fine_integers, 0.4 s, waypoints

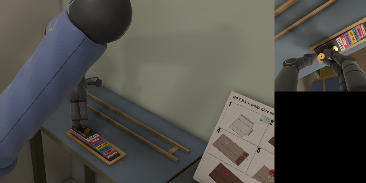R 483 7 56, 1 0 -100, -30 -95 0, 18, tips 0 -21 176, 15 19 178, -15 19 178. Base. Camera 90 -1007 775, 46 74 -48, 86 -51 4
48313,672,5615,31018,-4781,120,1758,0,-2086,17619,1517,1910,17759,-1517,1933,17775,0,0,0

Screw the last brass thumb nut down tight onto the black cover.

48043,800,5646,30412,7502,80,1760,0,-2011,17615,1517,1922,17754,-1517,1888,17779,-2,-4,2
